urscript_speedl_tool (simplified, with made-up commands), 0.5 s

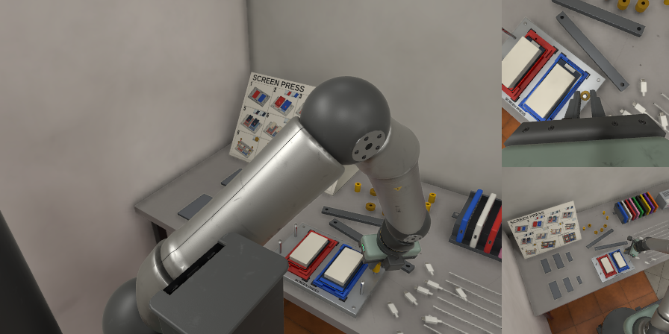R 252 704 654, -3 91 40, 100 0 8, 17. Camera 757, -3 55 84, 100 5 0

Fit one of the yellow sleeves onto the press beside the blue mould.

speedl(in_tool([-0.009, 0.000, 0.021, 0.00, 0.00, 0.00]), a=5)
rq_move(224)
